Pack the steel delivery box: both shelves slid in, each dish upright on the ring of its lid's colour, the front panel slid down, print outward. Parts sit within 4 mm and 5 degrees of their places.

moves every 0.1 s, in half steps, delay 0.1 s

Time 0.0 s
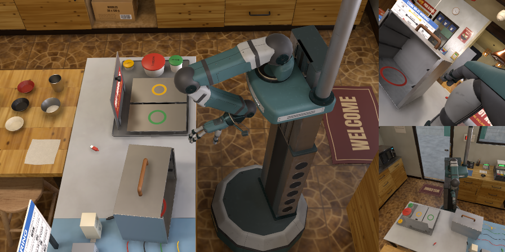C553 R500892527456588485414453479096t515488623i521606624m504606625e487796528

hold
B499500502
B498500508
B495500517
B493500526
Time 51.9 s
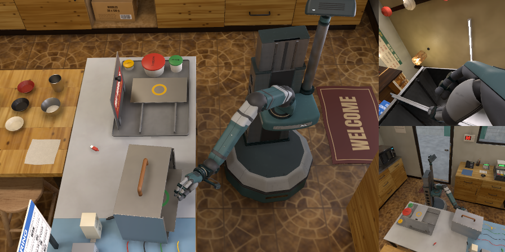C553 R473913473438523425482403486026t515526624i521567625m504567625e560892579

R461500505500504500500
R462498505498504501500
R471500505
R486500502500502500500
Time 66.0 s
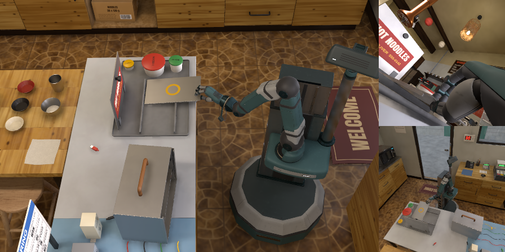C553 R494931628425550544459414530001t517535623i523549623m506552624e592859572

Rt500496500i501504500m501504500
Rt499490500i501515501m501512500
R500498500500500500500t499487500i499522501m499515501
Rt499493501i499516502
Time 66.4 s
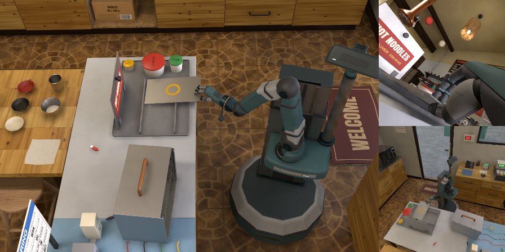C553 R494931628425551543459414530017t517527623i525559624m507560624e592859572

Rt499498501i497507501m497507501
hold
hold
hold
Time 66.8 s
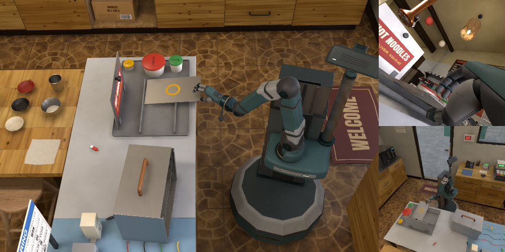C553 R494931628425551543459414530032t516523624i521570625m504570625e592859572

hold
R500502500
R500506500
R498510501497500499500
R494508501496500500500
R488506499496498500500
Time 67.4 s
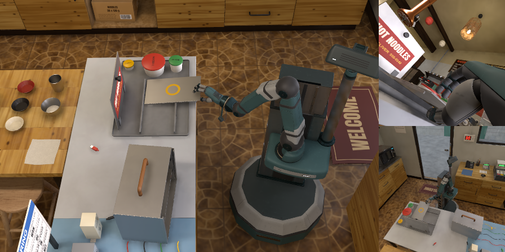C553 R494933629426551543459414531032t516523624i521570625m504570625e591859573

R480504496
R473502495498496501500
R471502496496496502500
R471502496496496500500
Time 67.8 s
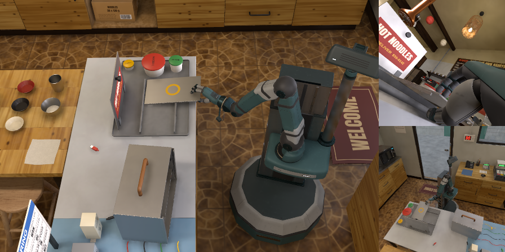C553 R489934628424552540458415532032t516523624i521570625m504570625e588860574

R473502495496496500500
R480502496
R490500498
hold
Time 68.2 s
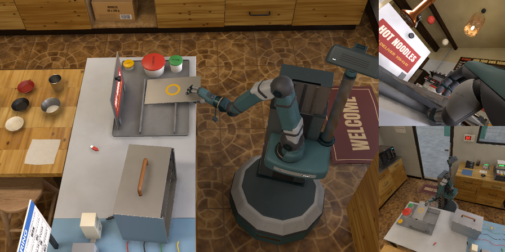C553 R484934627423553537458416533032t515523624i521570625m504570625e586861575

hold
hold
hold
Rt499501500
R499500498
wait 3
R500498500501500502500i500495500m500496500
R500494500
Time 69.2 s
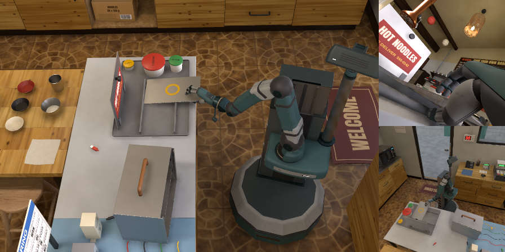C553 R484934627423553536458416533031t514523624i521570625m504570625e585861575

R500492500504500503500t501500500i500495500m500495500
R501492502i500495500m500496500
R501492502502500504500i500495500m500496500
R501490502503500505500t500501500i500495500m500495500
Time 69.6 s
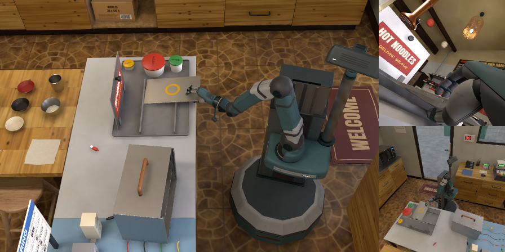C553 R484932627422550537459414531025t515523624i521563625m504564625e585861575

R500492500i500495500m500495500
R500492500504500503500i500495500m500495500
R500492500504500503500i500495500m500495500
R500492500502500504500i500494500m500495500
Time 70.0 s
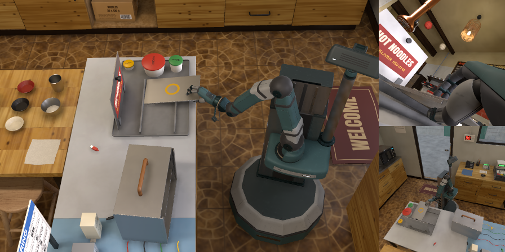C553 R484930627421547539462412529019t515523625i521557626m504558625e585861575

R500492500502500504500i500494500m500495500
R500492500502500504500m500495500
R500492500502500504500t501506499i499497498m500500499
R501492502503500505500t501515497i499493496m500498498
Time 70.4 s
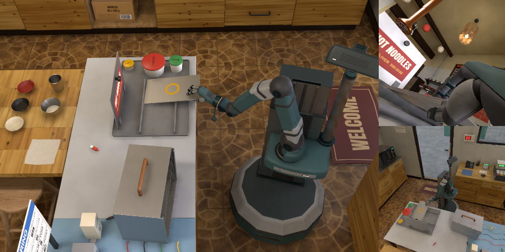C553 R484929627419544539465411528013t515524624i521551626m504552625e585861575

R501492502t502525493i499488494m500496497
R499492503504500503500t503527490i499486493m500493496
R500490500504500503500t502515494i498491495m500497498
R500490500504500505500t502515495i498490496m500495499
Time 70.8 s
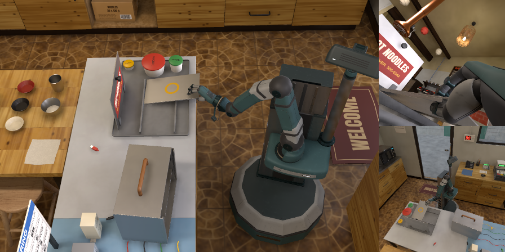C553 R484927627418541540467409526000t515534623i520546623m504551623e585861575

R498484501505500506500t503516495i500489496
R496478502507500510500t503518494i501487495m501495499
R496470502508500512500t503521493i499486494m501494498
R497466504509500514500t503522492m501493497
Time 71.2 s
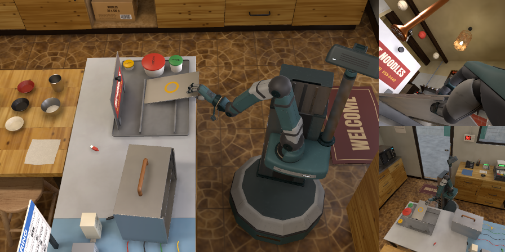C553 R483923627416534542473406522000t515533623i521545624m504549624e584861576

R497462504510500515500i498486493
R495462503510500515500t504526490i497486492m500492496
R495458503510500515500t505528488i497484491
R495452503510500517500t505528489
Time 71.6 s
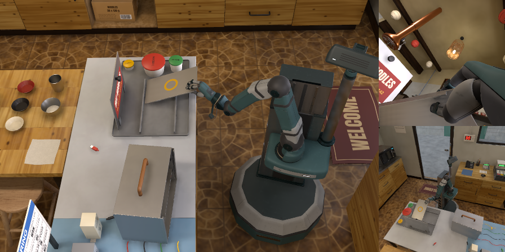C553 R482914628413522544483403516000t515534623i521545624m504548625e583862576

R497438504513500523500t504527489i497482490
R498422501513500527500m502492495
R504408498514498529500
R509402496514498529500
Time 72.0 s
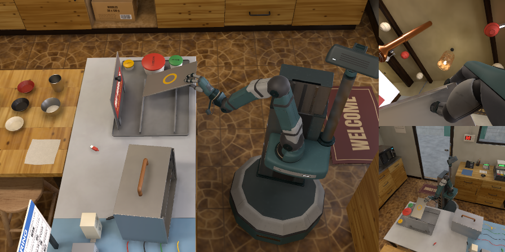C553 R481899628411504545499400507000t515534623i521546624m505548625e584861576

R514398493513498527500
R519396489511498523500
R524394486509498520500
R528396484506498517500
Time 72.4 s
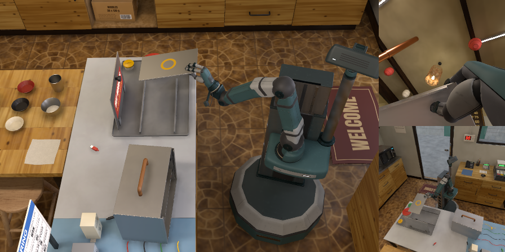C553 R485877626411485543516401500000t515534623i521546624m506548625e591859571

R528396484506496517500
R526400485506496517500
R523416487507498514500
R517440490505500511500t505527489i497481490m499492495
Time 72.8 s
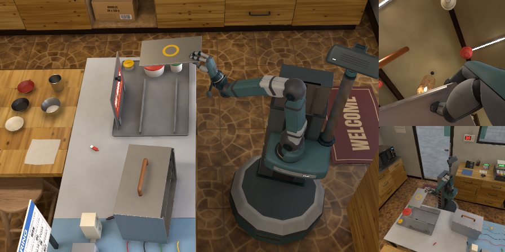C553 R490855623412474541527404497000t515534623i521546624m506548625e601857566

R509466496
hold
hold
hold
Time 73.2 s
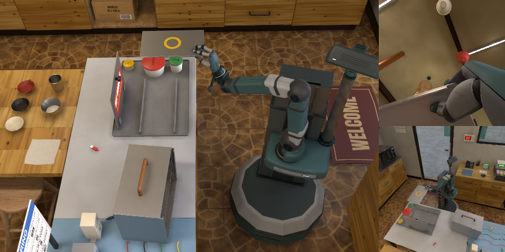C553 R492849622413472540529404496000t515534623i521546624m504548624e602857565

R500500500502500504500
B494500506
B484500518
B473499532
